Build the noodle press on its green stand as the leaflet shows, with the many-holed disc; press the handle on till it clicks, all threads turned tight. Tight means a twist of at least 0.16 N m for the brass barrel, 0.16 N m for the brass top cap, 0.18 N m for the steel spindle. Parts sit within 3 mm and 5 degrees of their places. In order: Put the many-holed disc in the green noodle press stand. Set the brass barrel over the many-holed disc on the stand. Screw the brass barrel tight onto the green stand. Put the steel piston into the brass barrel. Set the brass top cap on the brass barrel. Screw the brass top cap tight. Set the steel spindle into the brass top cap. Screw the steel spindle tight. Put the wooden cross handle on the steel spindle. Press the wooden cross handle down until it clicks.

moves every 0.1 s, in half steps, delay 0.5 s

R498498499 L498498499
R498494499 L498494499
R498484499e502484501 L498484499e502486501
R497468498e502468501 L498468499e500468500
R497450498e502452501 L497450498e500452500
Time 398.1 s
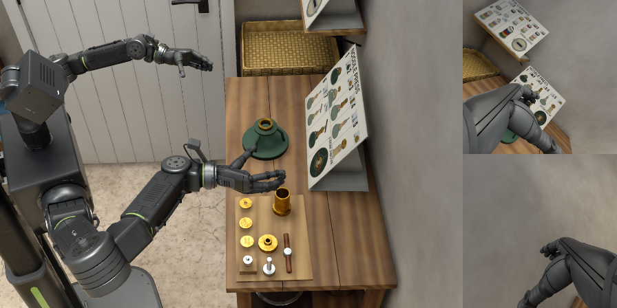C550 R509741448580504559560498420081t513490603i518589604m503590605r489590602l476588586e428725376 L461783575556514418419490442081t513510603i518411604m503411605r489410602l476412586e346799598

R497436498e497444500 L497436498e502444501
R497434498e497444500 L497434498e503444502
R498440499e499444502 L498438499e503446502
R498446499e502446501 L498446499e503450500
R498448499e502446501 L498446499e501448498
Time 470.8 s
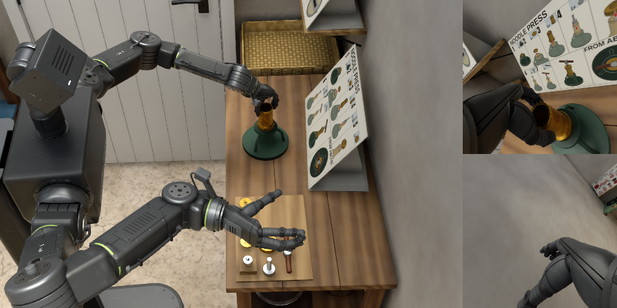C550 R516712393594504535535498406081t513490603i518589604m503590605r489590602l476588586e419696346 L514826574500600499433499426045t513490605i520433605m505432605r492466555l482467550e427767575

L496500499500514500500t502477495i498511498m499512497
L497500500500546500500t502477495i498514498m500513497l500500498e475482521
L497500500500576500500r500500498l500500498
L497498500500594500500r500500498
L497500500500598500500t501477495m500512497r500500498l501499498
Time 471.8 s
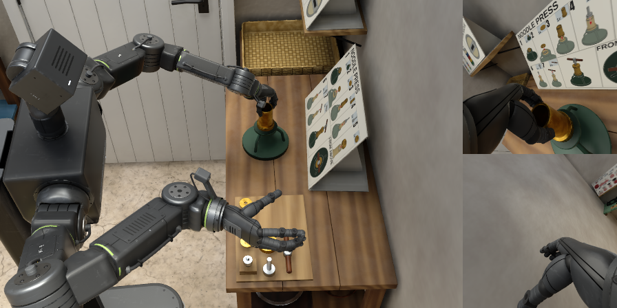C550 R515712393594504535535498406081t513490603i518589604m503590605r489590602l476588586e419696346 L514826574500600500420500440040t514487605i520435606m505434605r492466551l482467546e422764578

L498498499498552499500
hold
L498498499t498477494r500499499l500500499
L498498499500504500500
Lt496477494r500499499
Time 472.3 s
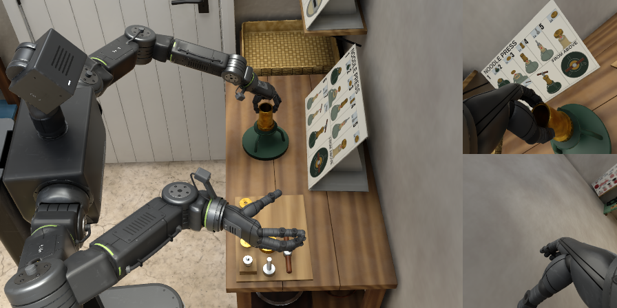C550 R516712393594504535535498406081t513490603i518589604m503590605r489590602l476588586e419696346 L514826574500600500400500498040t513487605i520435606m505435605r492466549l482466544e419761580

hold
hold
L498500499500518500500
L498500499500534500500
L498500499500546500500t495477494i500512497
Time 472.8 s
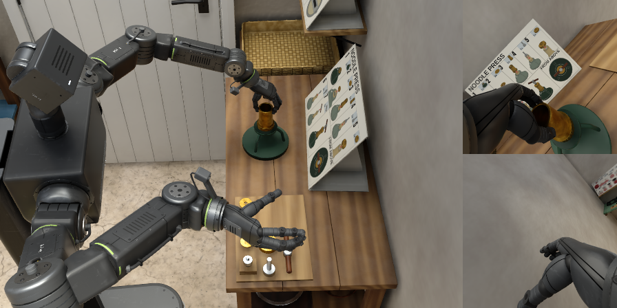C550 R516712393594504535535498406081t513490603i518589604m503590605r489590602l476588586e419696346 L514826574500600500401500516040t515487605i520435606m504435605r492465547l482465543e420761580

L498498499500546500500
L498498499500534500500
hold
Lt493476494i499511498m501510497
hold
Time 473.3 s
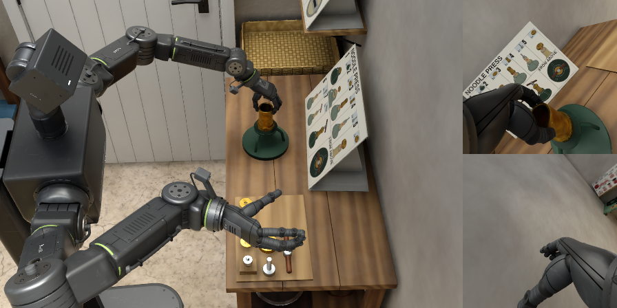C550 R516712393594504535535498406081t513490603i518589604m503590605r489590602l476588586e419696346 L514826574500600500405500530039t515487604i520435606m504435605r492464547l482465542e421763579

hold
hold
hold
hold
Lt492477494
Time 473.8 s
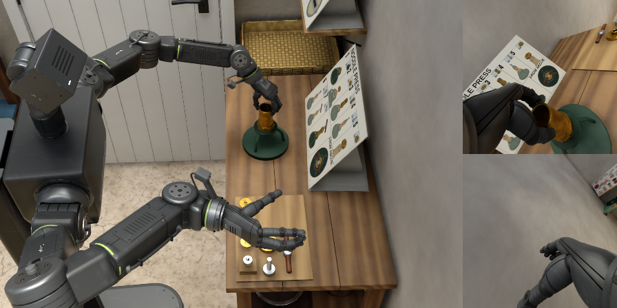C550 R516712393594504535535498406081t513490603i518589604m503590605r489590602l476588586e419696346 L514826574500600500410500543039t514488604i520436605m504436605r492464547l482465542e423764578

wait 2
L499500502t496488498i499506499m501505499
L499500502500500500500t501500500i500500501m500501500
Lt501501500i500499500m500499500
L497498500500498500500t500501500i500498500m500498500
L497492500498498499500t499501500m500498500
